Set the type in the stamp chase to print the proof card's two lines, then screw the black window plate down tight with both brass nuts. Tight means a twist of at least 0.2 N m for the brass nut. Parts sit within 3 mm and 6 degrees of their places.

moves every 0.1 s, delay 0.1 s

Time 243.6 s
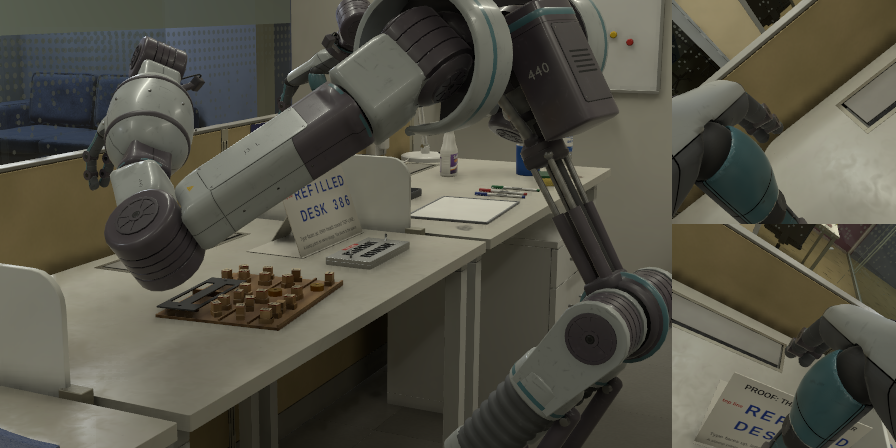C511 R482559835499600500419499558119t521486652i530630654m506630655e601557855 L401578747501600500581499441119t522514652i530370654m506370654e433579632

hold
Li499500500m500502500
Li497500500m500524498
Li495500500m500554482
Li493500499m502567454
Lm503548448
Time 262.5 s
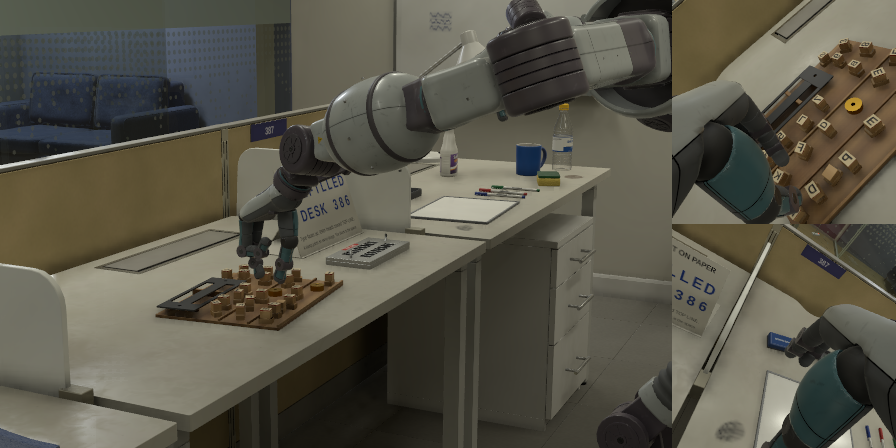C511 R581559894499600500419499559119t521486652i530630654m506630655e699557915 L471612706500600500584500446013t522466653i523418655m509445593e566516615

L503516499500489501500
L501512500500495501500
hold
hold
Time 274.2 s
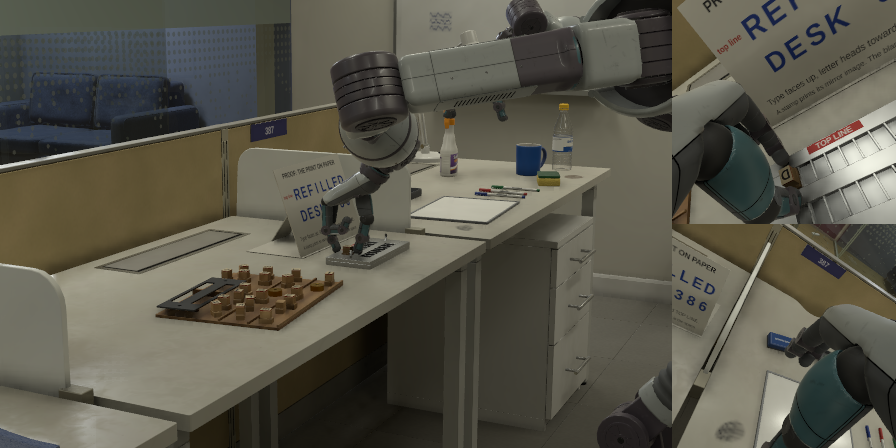C511 R581559894499600500419499559119t521486652i530630654m506630655e699557914 L505623814502600497592498462015t521467653i523417655m509446593e512531696

hold
L500494500
L499486499
L498478496500499500500
L496476490500497500500
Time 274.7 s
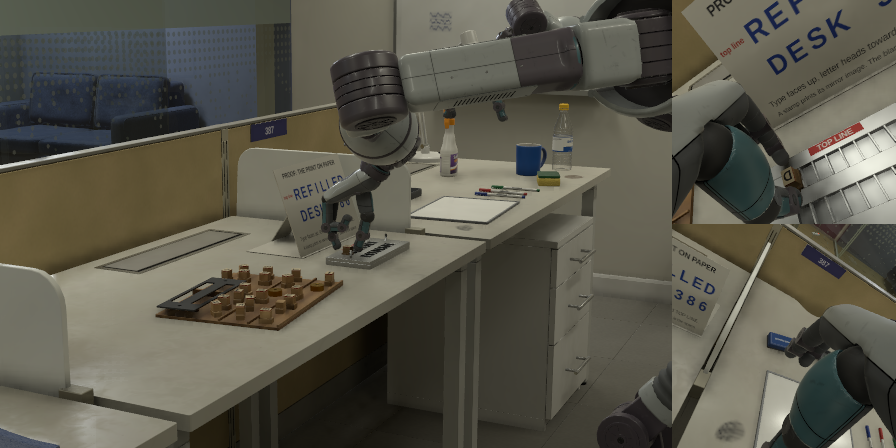C511 R581559894499600500419499559119t521486652i530630654m506630655e699557914 L505620814501600497592498462015t521467653i523417655m509446593e512529695

L489480476500489500500e503490482
L481486461500480501500e505493476
L474493447500471501500e506494471
L471498439500466501500e508499469
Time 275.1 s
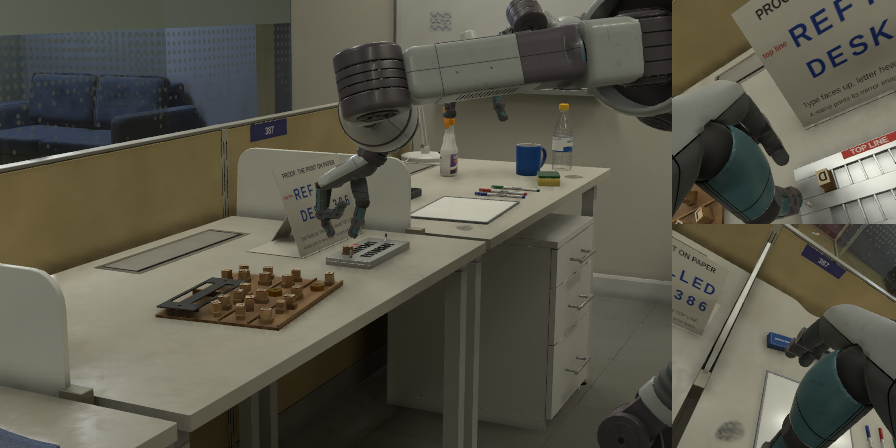C511 R581559894499600500419499559119t521486652i530630654m506630655e700557914 L499612803501600498598499480015t521467653i523417655m509446593e514526685

L469500435500463501500e509500470
L468500434500462501500e510501471
L470503436500463501500e509501475
L471505440500466501500e508500480
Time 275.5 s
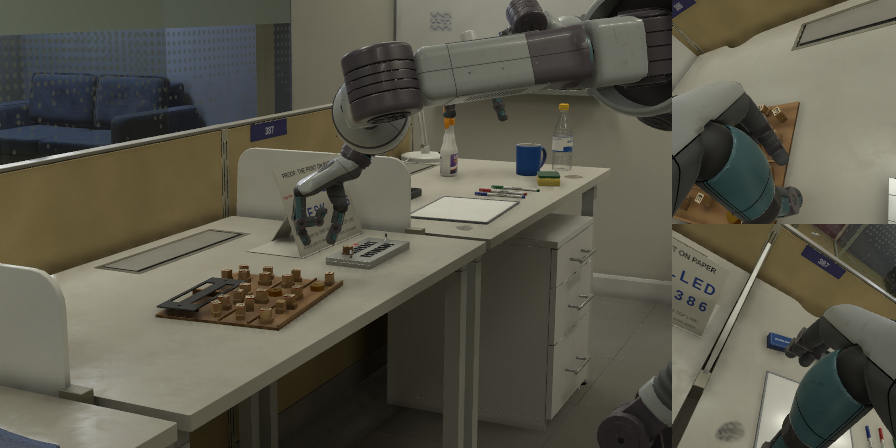C511 R581559894499600500419499559119t521486652i530630654m506630655e700557914 L487612777501600500595499531015t521467653i523417655m509446593e518526673

L476509451499473500500
L481512462499481500500
L489514477499489500500
L494512489
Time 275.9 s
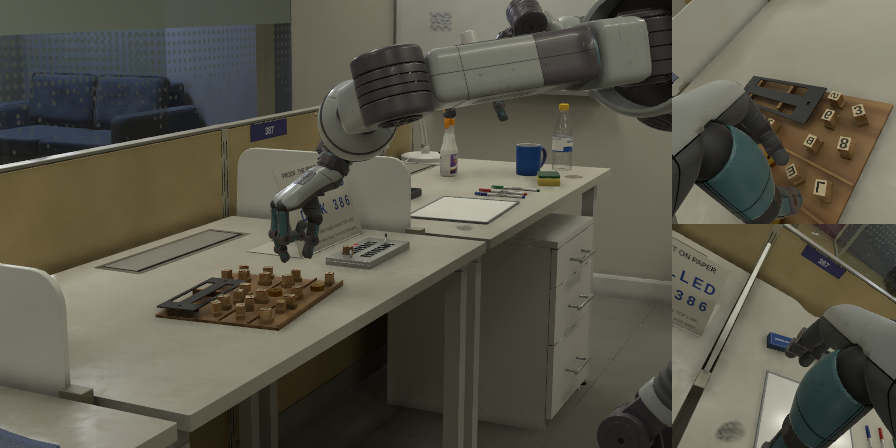C511 R581559894499600500419499559119t521486652i530630654m506630655e699557914 L478616758500600501579499561015t521467653i523417655m509446593e521528667

L498507497
hold
hold
L498504500
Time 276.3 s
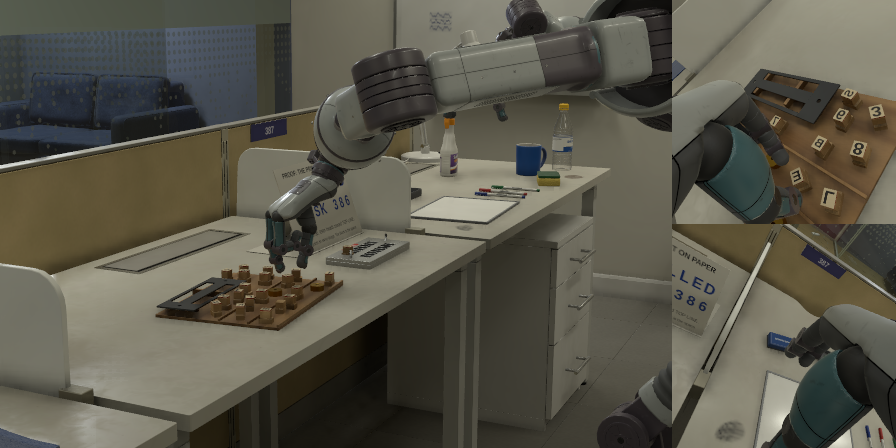C511 R581559894499600500419499559119t521486652i530630654m506630655e699557914 L477618757500600500578500562015t521467653i523417655m509446593e521528667

L496507500500501500500
L496511500
L498513500
L500512500
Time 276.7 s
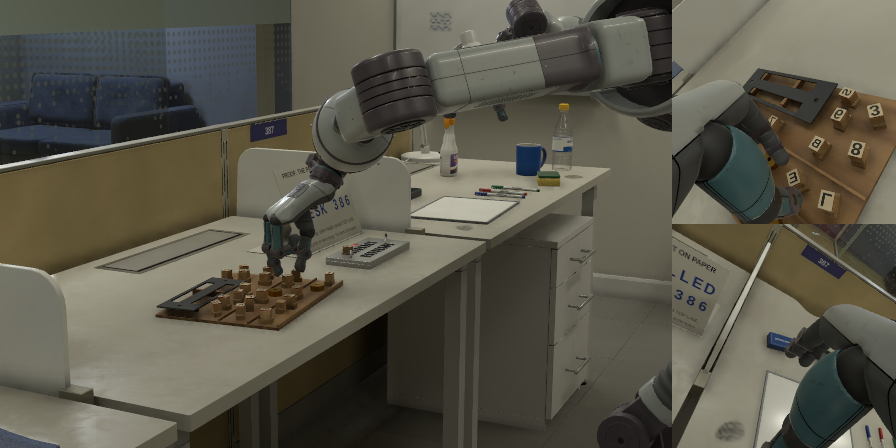C511 R581559894499600500419499559119t521486652i530630654m506630655e699557914 L476621757500600500579500562015t521467653i523417655m509446593e521530668

L500508500
L500504500
L500502500
hold
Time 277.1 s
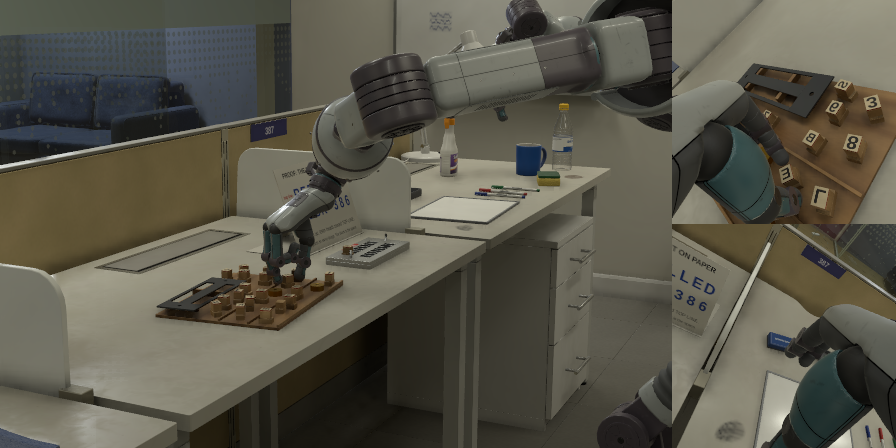C511 R581559894499600500419499559119t521486652i530630654m506630655e699557914 L476624757500600500579500562015t521467653i523417655m509446593e521531668

hold
Lt500497500i500504500
Lt500495500i500506500
Li500506500
Lt500496500i501506500
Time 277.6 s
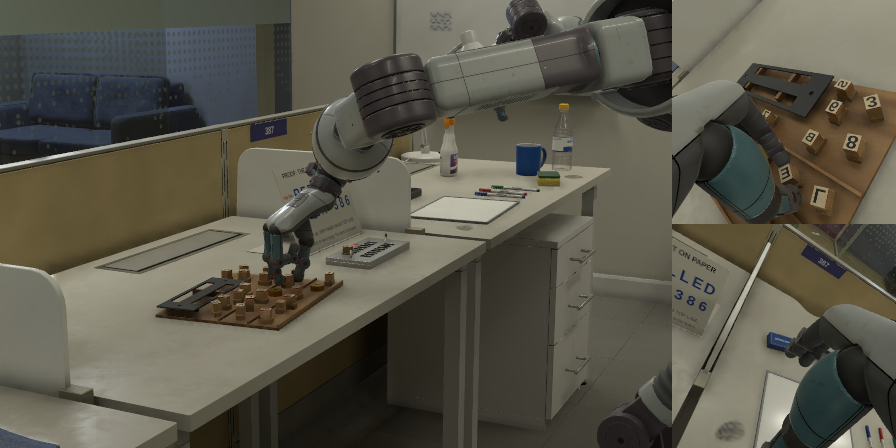C511 R581559894499600500419499559119t521486652i530630654m506630655e699557914 L476624757500600500579500562008t521463653i523422655m509446593e521531668

Lt500496500i501506500
Lt500496500i501506500
Lt500499500i500503499
Lt500493498i501508497m500500498
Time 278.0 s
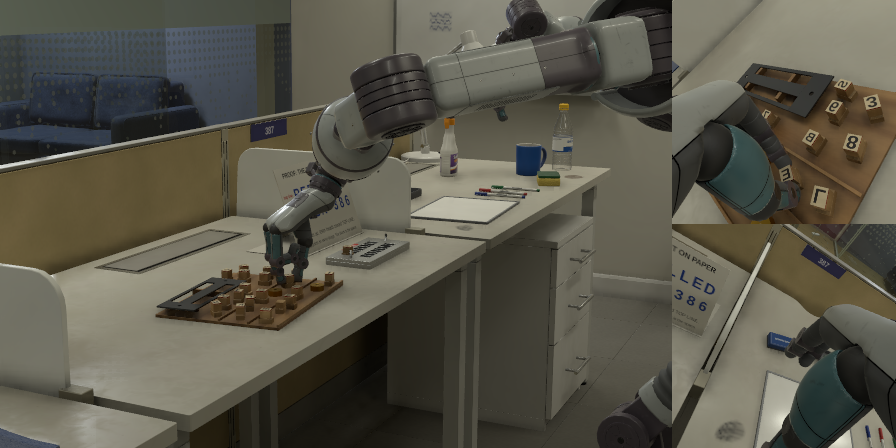C511 R581559894499600500419499559119t521486652i530630654m506630655e699557914 L476624757500600500579500562005t521461654i524426656m509446593e521531668

Lt501488496i502512495m500501496
Lt501486495i502513495
Lt502486496i502514496m500500496
Lm500500496
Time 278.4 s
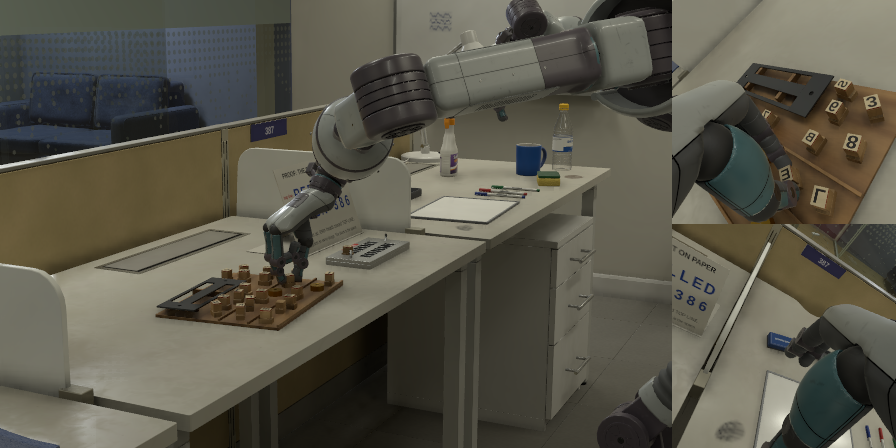C511 R581559894499600500419499559119t521486652i530630654m506630655e699557914 L476624757500600500579500562002t521460653i524427655m509447588e521531668

L500499500m500500496
Lm500500496
hold
Lm500500496
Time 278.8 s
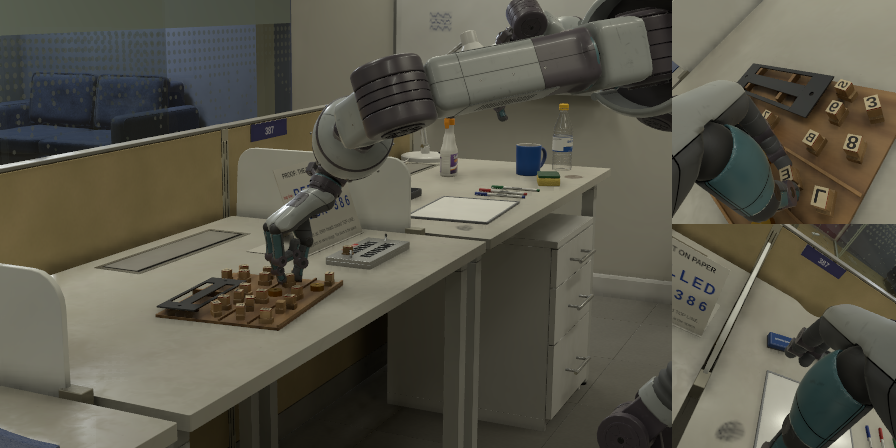C511 R581559894499600500419499559119t521486652i530630654m506630655e699557914 L476624757500600500579500562003t521460653i524427655m509446583e521531668

L500497500
L500492500e500494498
L501484501m500499498e499490500
L502476504500501500500
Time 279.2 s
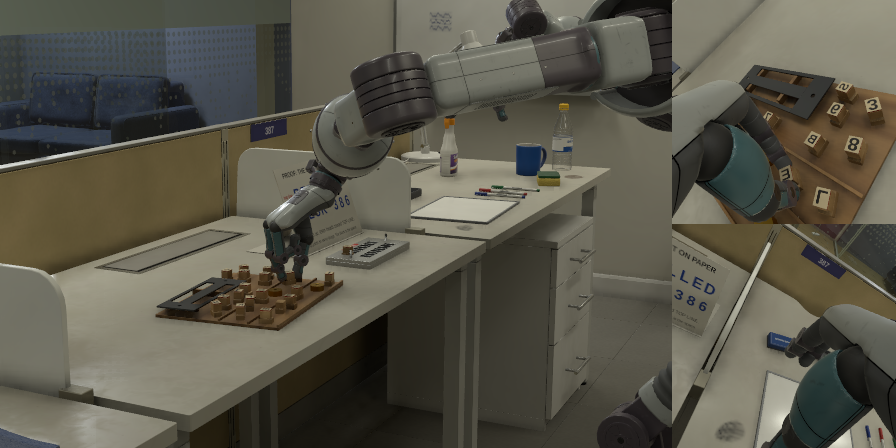C511 R580559894499600500419499559119t521486652i530630654m506630655e699557914 L476621757500600500579500562003t521460653i524427655m509446580e521529668

L507474513499505500500
L513478528497512500500m500498499
L520484543496520499500
L526490556495526498500e487496532
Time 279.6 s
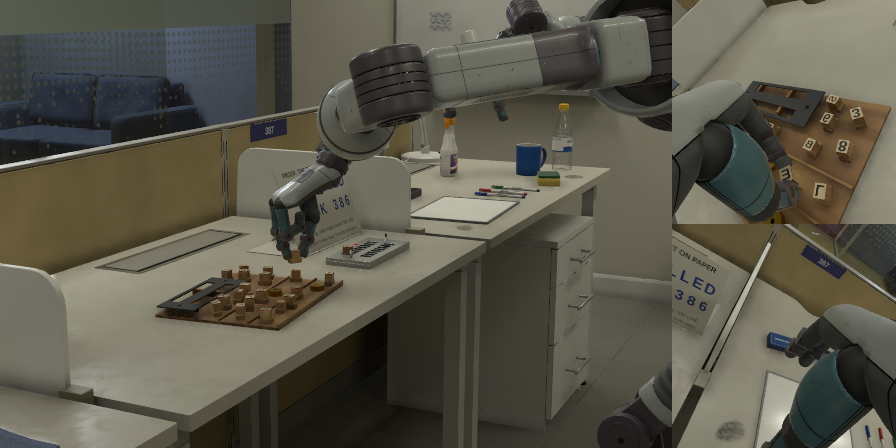C511 R581559894499600500419499559119t521486652i530630654m506630655e699557914 L481612767500600497587501549004t521460653i524427655m509444579e519527672

L529493562494530497500e486495537
L531495564494532496500e487497540
L531496563495533495500e489497540
L531496564496532495500e490496541
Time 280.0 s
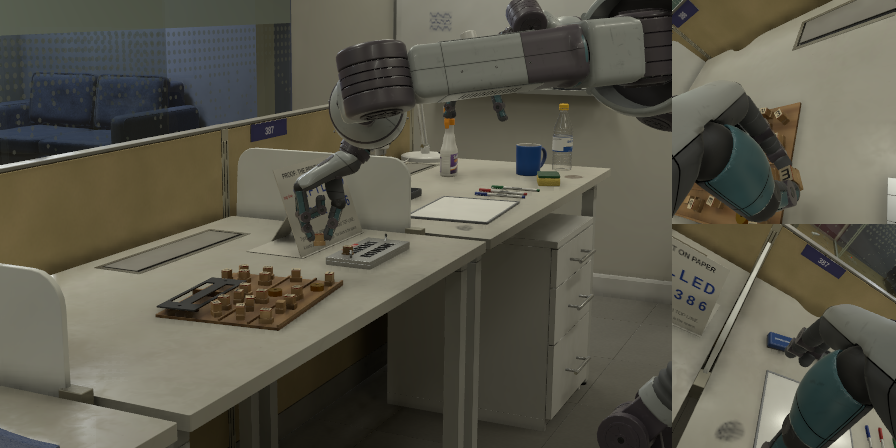C511 R581559894499600500419499559119t521486652i530630654m506630655e699557914 L493610792502599488600499507004t521460653i524427655m509444579e513525688

L530498562496531494500e491495542
L528501558496528494500e493497539
L523507547497523495500e496502534
L517513535499514496500e498506527
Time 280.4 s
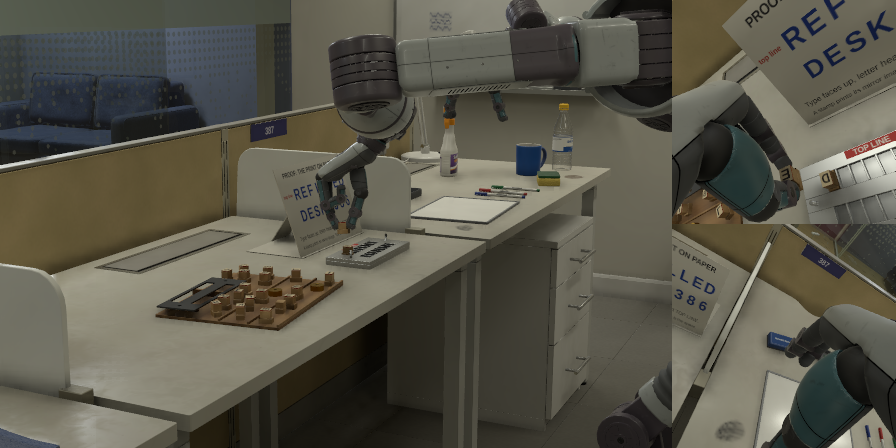C511 R581559894499600500419499559119t521486652i530630654m506630655e699557914 L505610815503598480594491468004t521460653i524427655m509444579e510524705

L510517520500507498500
L504516508501502499500
L500511502
hold
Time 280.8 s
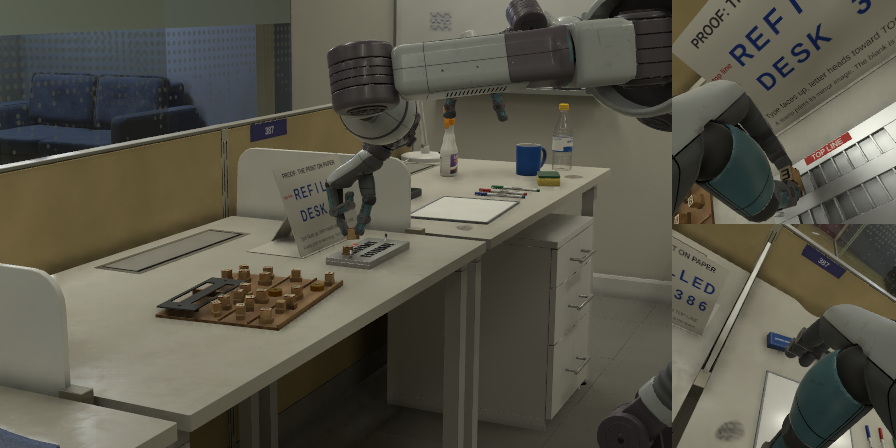C511 R580559894499600500419499559119t521486652i530630654m506630655e699557914 L507616820504598480592489463004t521460653i524427655m509444579e510527710

hold
hold
L500501499501499501500
L500502499502498503500
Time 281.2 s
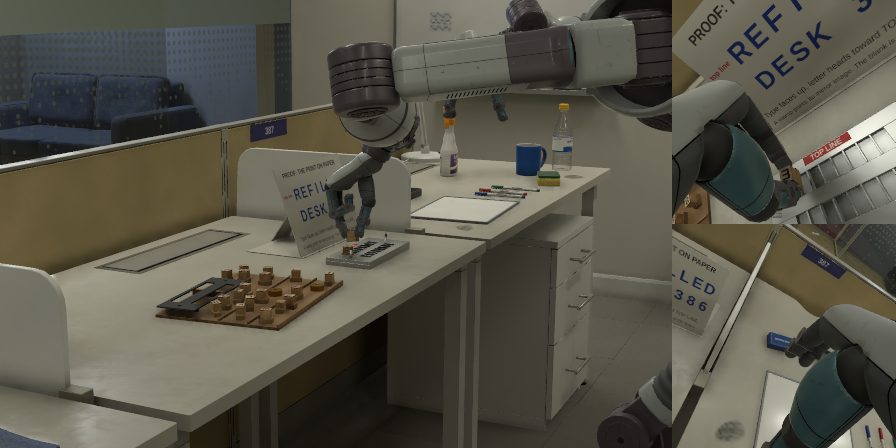C511 R581559894499600500419499559119t521486652i530630654m506630655e699557914 L507616820504598481592489463004t521460653i524427655m509444579e510528710

L500504499502498503500
L500506499
L500506499
L500506499
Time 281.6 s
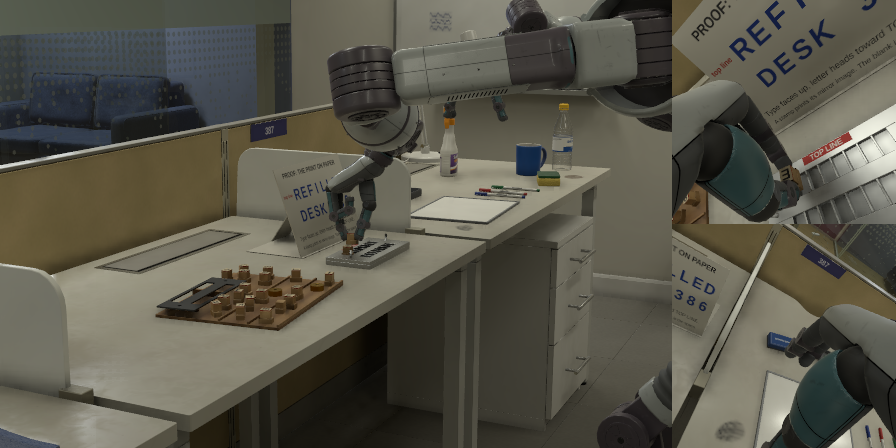C511 R581559894499600500419499559119t521486652i530630654m506630655e699557914 L507618819501598483593492465004t521460653i524427655m509444579e510529710

L500506499
L500506499
L500506500
L500506500
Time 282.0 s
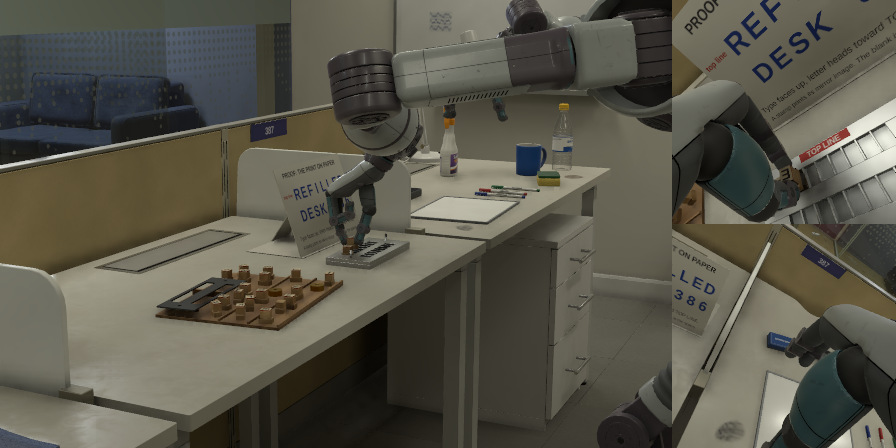C511 R581559894499600500419499559119t521486652i530630654m506630655e699557914 L507620819501598483593492465004t521460653i524427655m509444579e510530710

L500505501t503486496e500499503
L499502502
L499500502503500501500
L500502498508500502500
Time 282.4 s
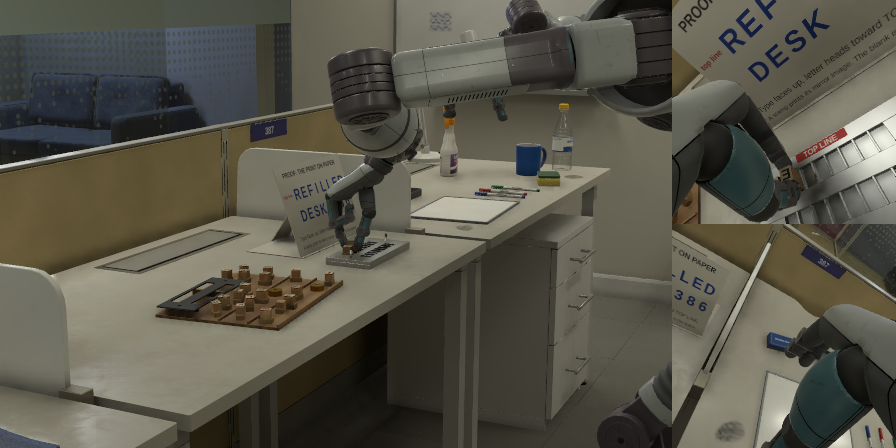C511 R581559894499600500419499559119t521486652i530630654m506630655e699557914 L507622820501599484593493465004t522460653i524427655m509444579e510530710

L500503495511500502500
L500504495512500500500
L500503496509500499500
L500503497506500499500
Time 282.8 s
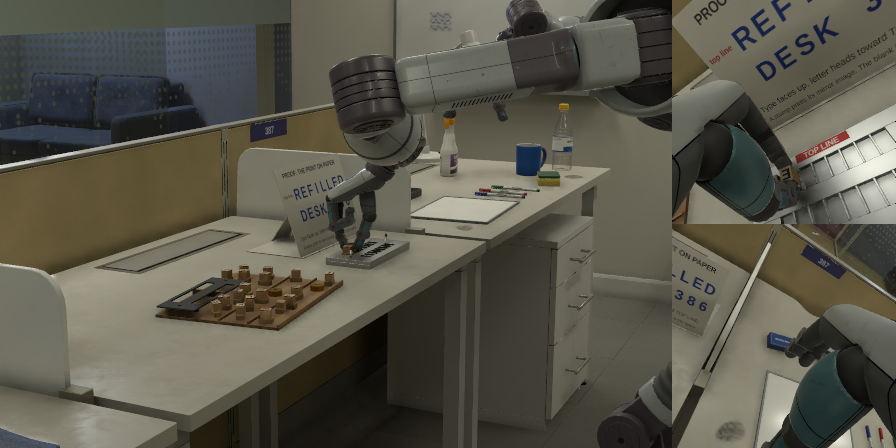C511 R581559894499600500419499559119t521486652i530630654m506630655e699557914 L507623819500600498593499464004t522460653i524427655m509444579e512533701

hold
hold
hold
hold
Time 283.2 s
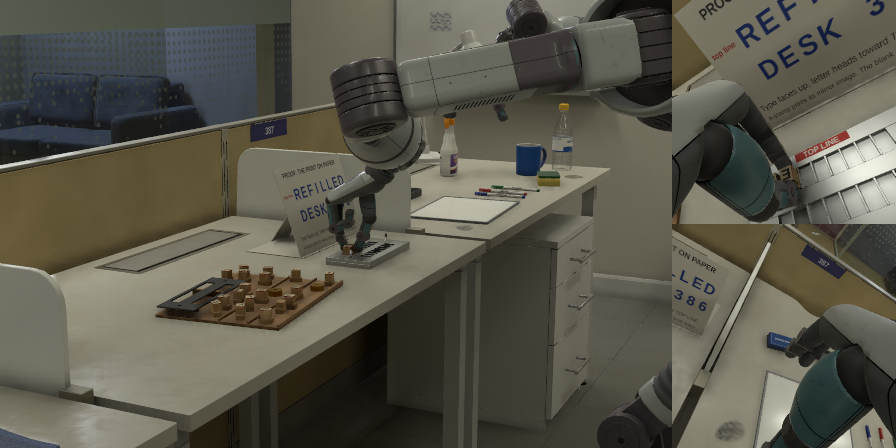C511 R581559894499600500419499559119t521486652i530630654m506630655e699557914 L507623819501600500593500464004t522460653i524427655m509444579e512534699

Lt501493498i501507498
Lt499500500i500501500
Lt500501500i500499500
hold
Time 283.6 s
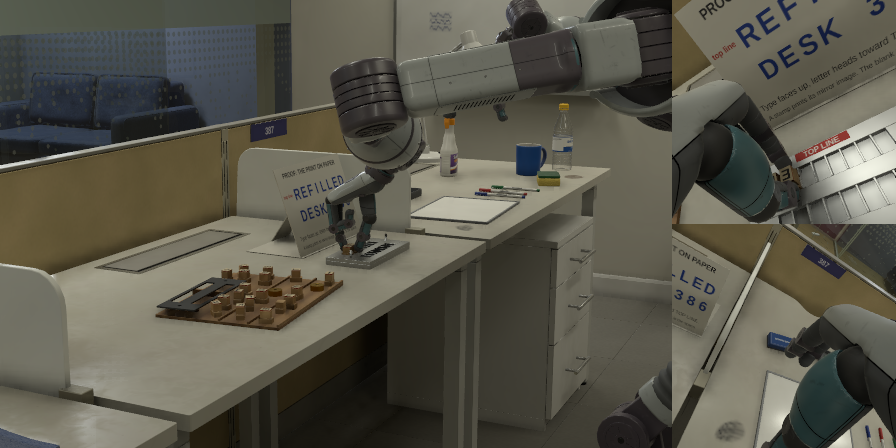C511 R581559894499600500419499559119t521486652i530630654m506630655e699557914 L507623819501600500593500464006t521461653i524426656m509444579e512534699

Lt501500500i500499500
Lt501501500
Lt500505500i499495500m500500501
Lt500508500i499491499m500499504
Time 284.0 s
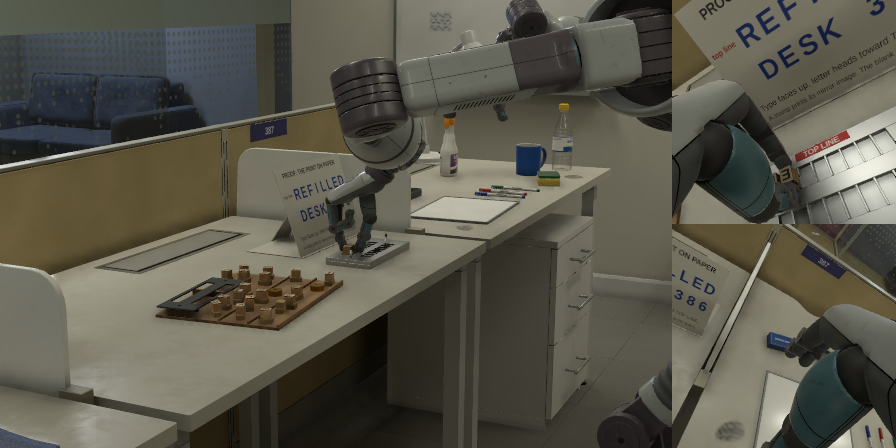C511 R581559894499600500419499559119t521486652i530630654m506630655e699557914 L507623818501600500593500464009t522463653i524424655m509444579e512534699

Lt500505500i499493499m500502508
Lt500501500m500502510
Lt500498500
Li500501500m499499504
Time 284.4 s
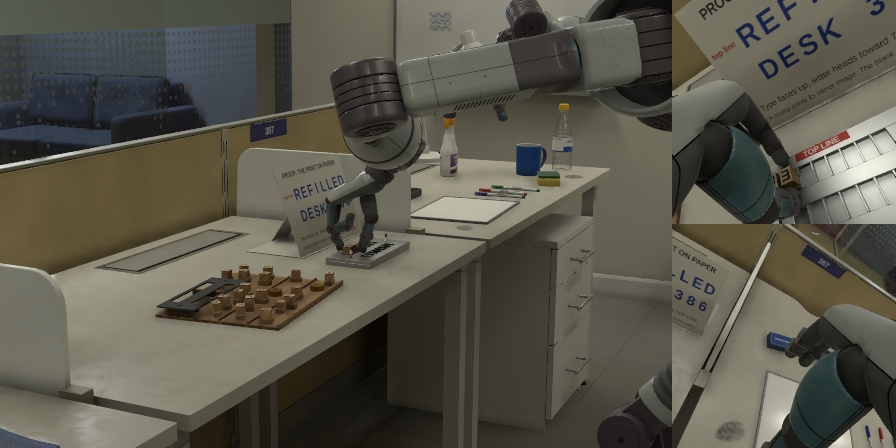C511 R581559894499600500419499559119t521486652i530630654m506630655e699557914 L507623818501600500593500464016t521467653i523417655m509446589e512534699

Lm499500503
hold
Lm500500502
hold
Lm500500501
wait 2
L500494500
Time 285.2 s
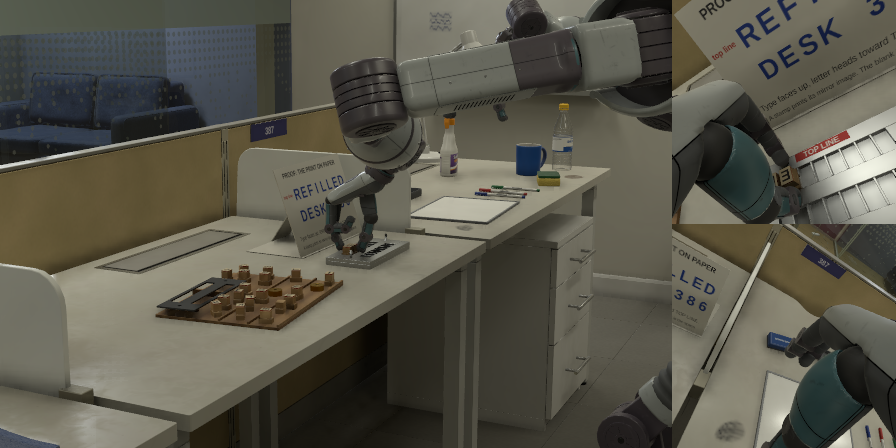C511 R581559894499600500419499559119t521486652i530630654m506630655e699557914 L507623818501600500593500464014t521466653i523418655m508446593e512534699

L500488499
L499480497500502500500e499487493
L497477494500505500500e500484487
L493480489500513500500e503484474
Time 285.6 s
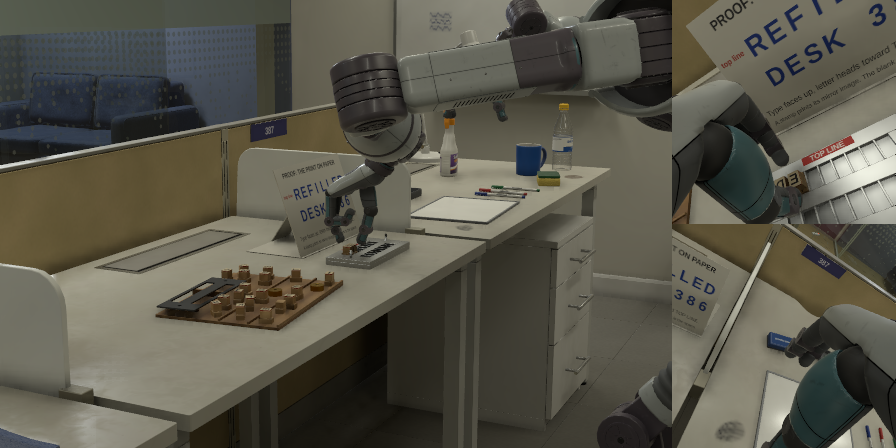C511 R581559894499600500419499559119t521486652i530630654m506630655e699557914 L506616817500600500592500461014t521466653i523418655m508446593e512530696

L490488484500522500500e506485463
L488494479500530500500e509485456
L487496478500534499500e511485455
L487497479500535499500e511484461
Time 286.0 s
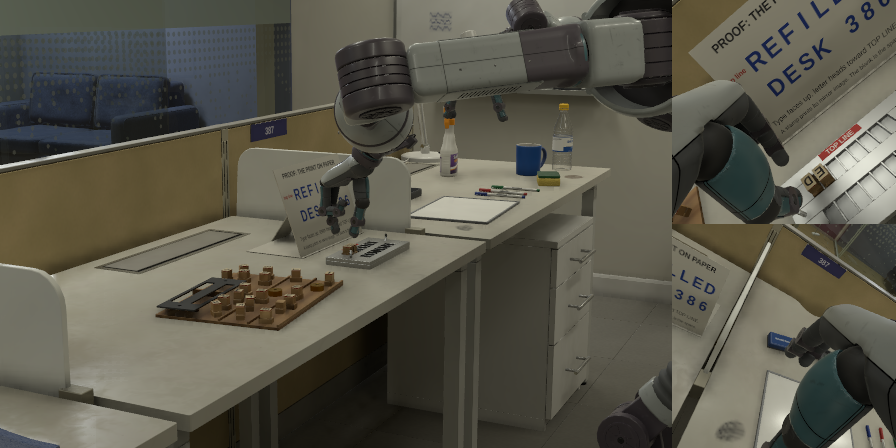C511 R581559894499600500419499559119t521486652i530630654m506630655e699557914 L502613810500600499572499430014t521466653i523418655m508446593e515524681

L488498480500534499500e509482471
L489500482501531499500e506479481
L490499485501527499500e504480488
L490499486501524499500
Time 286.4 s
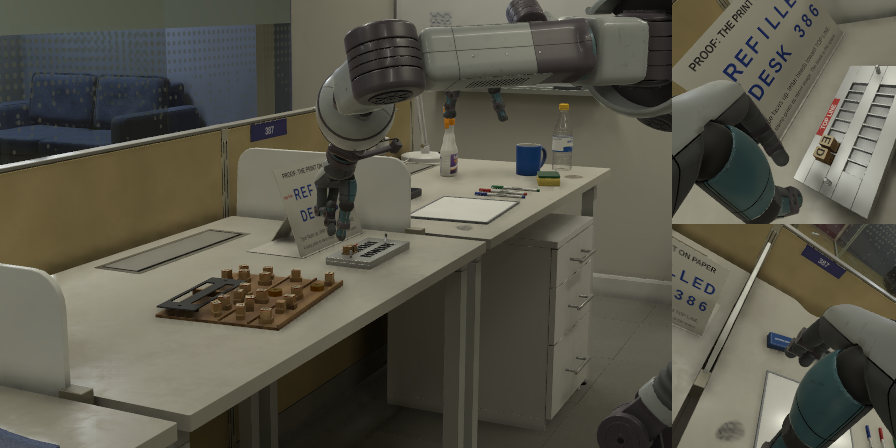C511 R581559894499600500419499559119t521486652i530630654m506630655e699557915 L498612803500600500535500406014t521466653i523418655m508446593e518516672

L491500487500523499500
L491501486500523500500
L491501487500523500500
L491501486500523499500e503520494
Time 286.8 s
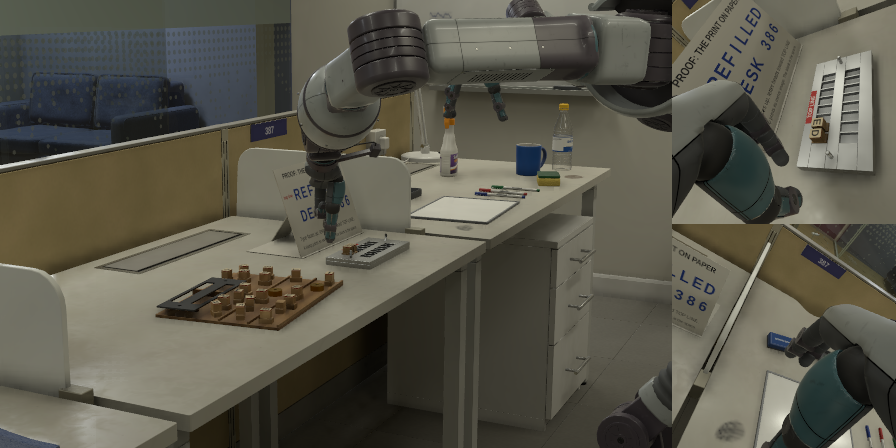C511 R581559894499600500419499559119t521486652i530630654m506630655e699557914 L494612797499600500504500400014t521466653i523418655m508446593e519515670

L491502485499526499500e503531496
L490502482499530499500e502530500
L488502481500533499500
L487501480500536499500
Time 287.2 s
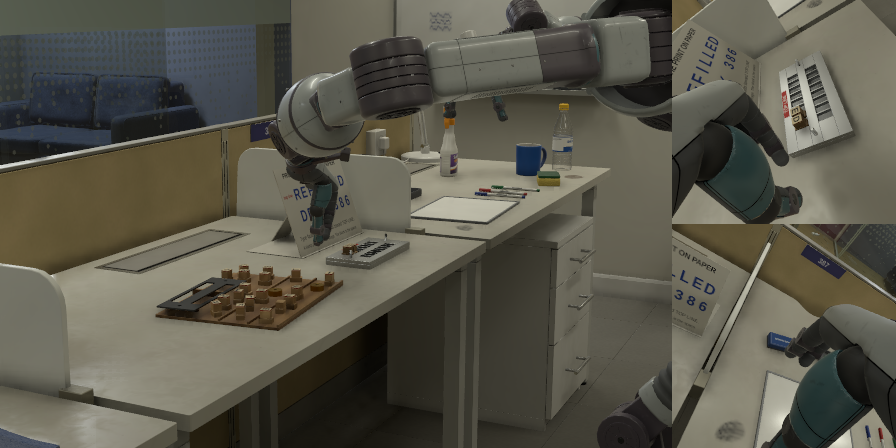C511 R581559894499600500419499559119t521486652i530630654m506630655e699557914 L490612791500600500464500407014t521466653i523418655m508446593e520525669

L488502479499537499500
L488502479499538500500e490505526
L487503479499538500500
L487502480498538500500
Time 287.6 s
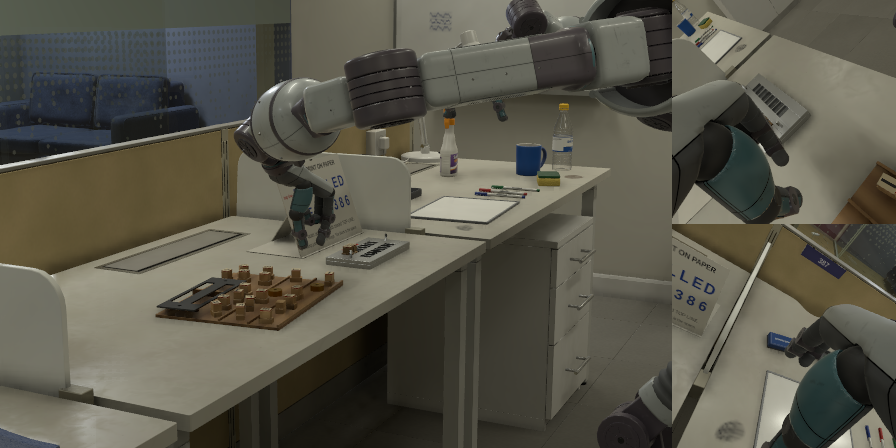C511 R581559894499600500419499559119t521486652i530630654m506630655e699557914 L485613782500600502422501437014t521466653i523418655m508446593e517528677

L488504480498536500500
L488505481498534500500e492500528
L489507482498529500500
L490508484497524500500
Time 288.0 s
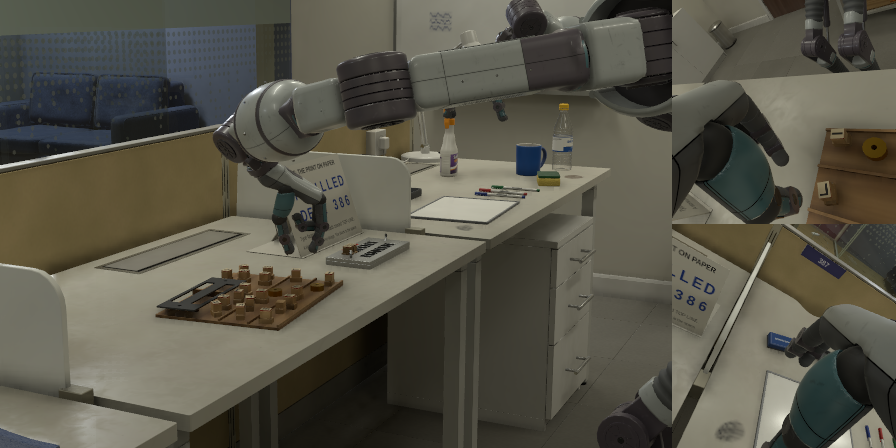C511 R581559894499600500419499559119t521486652i530630654m506630655e699557914 L480614774500600502402501479014t521466653i523418655m508446593e514529686

L493512487497515500500
L496512492498508500500
L498509496
hold
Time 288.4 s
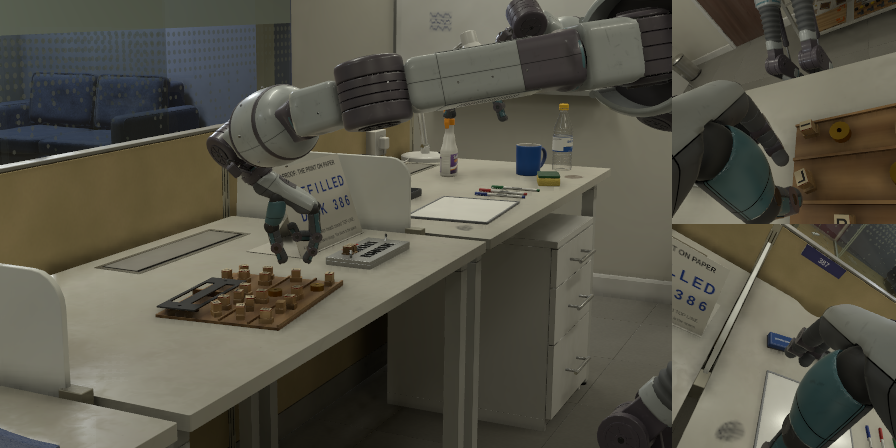C511 R581559894499600500419499559119t521486652i530630654m506630655e699557914 L478619770501600501400501494014t521466653i523418655m508446593e514531690

hold
hold
L502501498500500501500
L503503495500501501500
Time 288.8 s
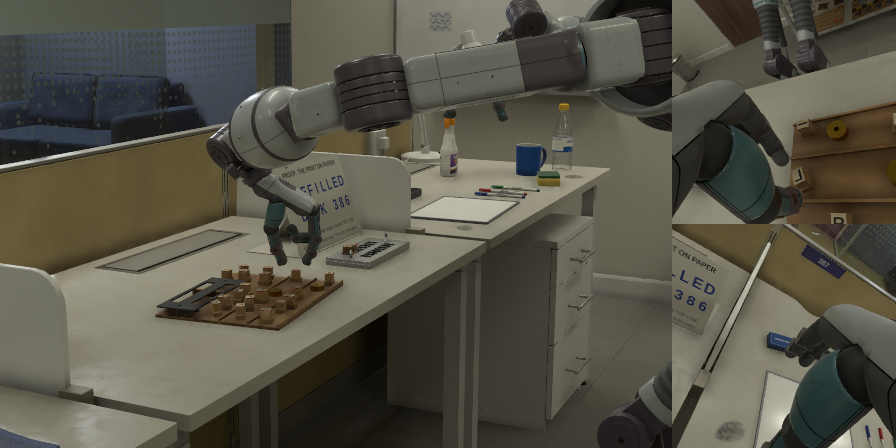C511 R581559894499600500419499559119t521486652i530630654m506630655e699557914 L479619770500600500400500494014t521466653i523418655m508446593e514531689

L502508495
L501512498
L500512500
L500509500
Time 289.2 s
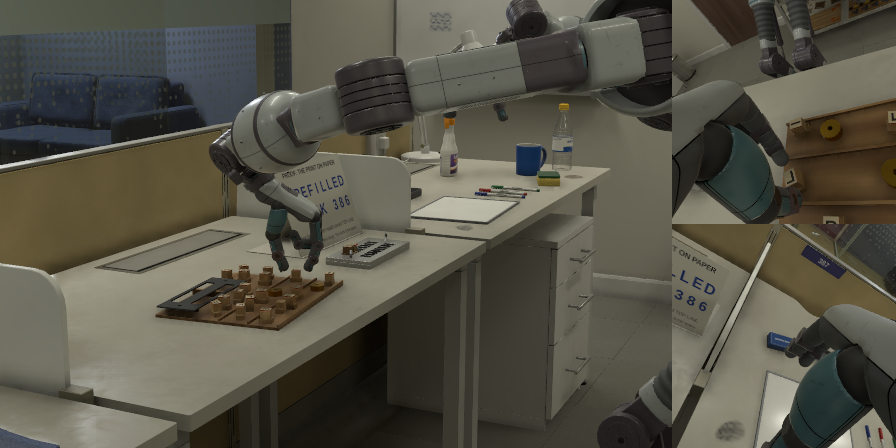C511 R581559894499600500419499559119t521486652i530630654m506630655e699557914 L479623769500600500400500495014t521466653i523418655m508446593e514533689

hold
L500502500
Le498496503
hold
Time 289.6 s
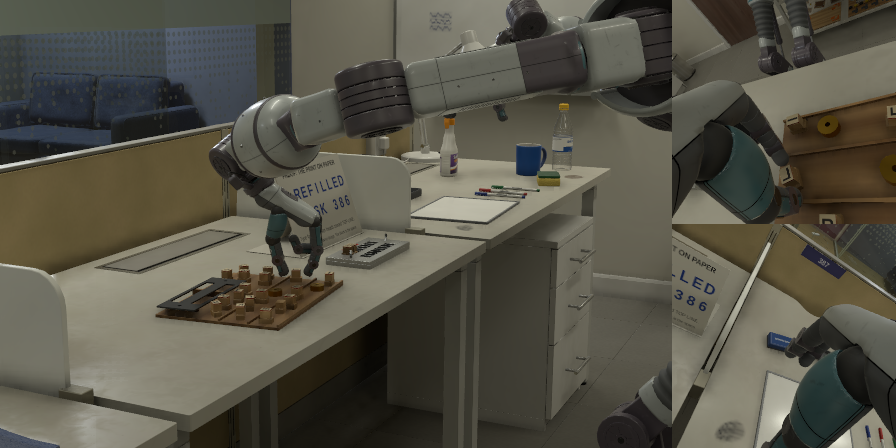C511 R581559894499600500419499559119t521486652i530630654m506630655e699557914 L479624769500600500400500494014t521466653i523418655m508446593e514533689

hold
hold
Lt500497500i500502500
Lt500495500i500504500
hold
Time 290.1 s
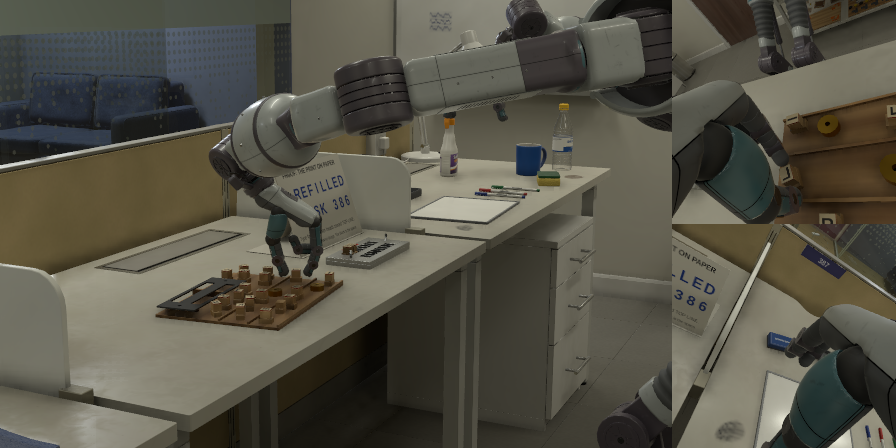C511 R581559894499600500419499559119t521486652i530630654m506630655e699557914 L479624769500600500400500494011t521464653i523419655m508446593e514532690

Lt500496500i501504500
Lt500496500i501504500
Lt500496500i501504500
Lt500496500i500504500
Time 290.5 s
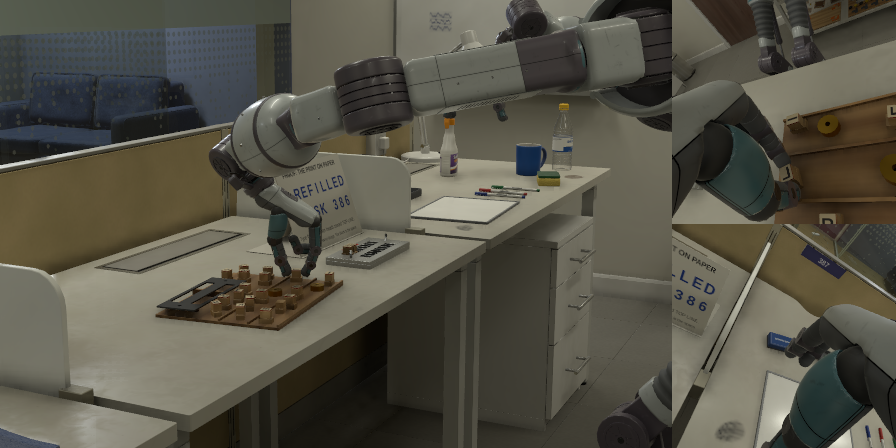C511 R581559894499600500419499559119t521486652i530630654m506630655e699557914 L479624769500600500400500494004t522460653i524424655m508446593e514532690

Lt500498499i500502499
Lt501493498i501507498m500500497
L500500500t501488496i502512496m500501496
Lt501487496i502512496
Lt501487496i502513496m500500496
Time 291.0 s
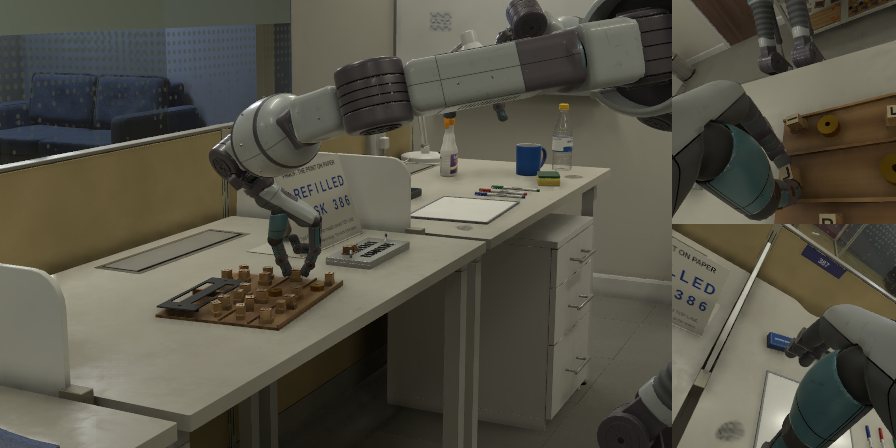C511 R581559894499600500419499559119t521486652i530630654m506630655e699557914 L479624769500600500400500494002t522458653i524425655m508446590e514532690

Lm501500496
L500499500m501500496
Lm500500496
hold
